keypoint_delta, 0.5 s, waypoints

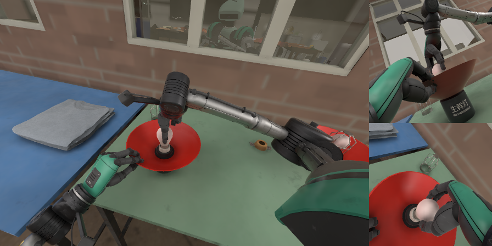R -36 326 376, -1 100 -1, -11 1 99, 48, tips 16 14 125, 24 77 125, 7 77 126, -10 43 56, -22 42 51. L -109 373 291, 60 38 70, -18 92 -35, 0, tips 15 -43 123, 24 -52 125, 6 -55 124, -10 -43 56, -22 -42 51. Base. Head -32 28. Camera 488, 5 59 80, 100 -9 0

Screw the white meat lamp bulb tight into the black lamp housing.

R498496502545500489462502505t499488500i500512500m500513500r500497504l500499504 L500500500500499500499499500t508464478i492526485m498521486r500500500l500500500 B500500500 E500500
